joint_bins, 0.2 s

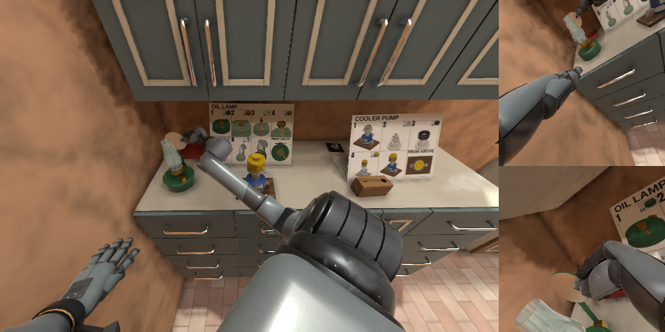R joints 13 26 3 96 4 -32 94, 712 -384 194, 82 47 -33, 53 -84 11, 0, tips 17 40 123, 24 53 125, 6 52 124, -14 43 57. L joints 11 40 -47 143 12 -77 34, 416 34 103, 12 -6 -99, -82 56 -13, 29, tips 58 -103 74, 34 -145 95, 6 -153 102, -22 -144 97. Torso joints 708. Base. Head -52 41. Camera 103 -66 590, 47 -59 -66, -78 -62 0

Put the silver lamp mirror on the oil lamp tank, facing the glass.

128 127 128 127 127 129 128 0 128 128 128 128 128 128 128 128 128 128 128 128 128 128 128 128 128 128 128 77 128 128 128 128 128 128 128 128 128 128 128 128 128 128 128 128 128 128
